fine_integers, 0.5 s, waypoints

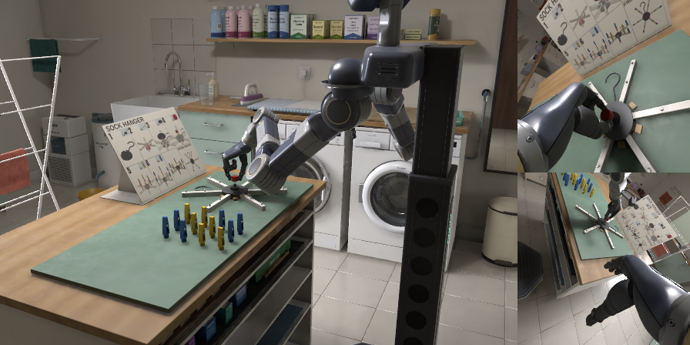R 270 -402 172, 0 0 -100, 71 71 0, 96, tips 15 -12 123, 21 106 124, 4 106 125, -13 107 122, -28 104 102. L 536 -35 82, -1 0 -100, -96 -29 0, 10, tips 15 -29 124, 15 -64 125, 7 -45 63, -10 -43 56, -22 -42 51. Base. Camera -248 1390 603, 42 -86 -30, -90 -43 -1
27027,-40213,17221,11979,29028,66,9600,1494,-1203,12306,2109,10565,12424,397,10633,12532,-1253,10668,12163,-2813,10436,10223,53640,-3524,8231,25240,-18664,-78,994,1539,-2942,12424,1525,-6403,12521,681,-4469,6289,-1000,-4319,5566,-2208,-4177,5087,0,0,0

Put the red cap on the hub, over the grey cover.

27029,-40179,17229,11979,29027,69,9600,1492,-1200,12307,2113,10562,12425,393,10631,12533,-1256,10666,12164,-2816,10434,10224,53573,-3546,7574,25210,-18658,-82,0,1598,-4180,12086,1698,-5241,12181,679,-4482,6298,-1012,-4345,5558,-2147,-4189,5131,-1,20,0
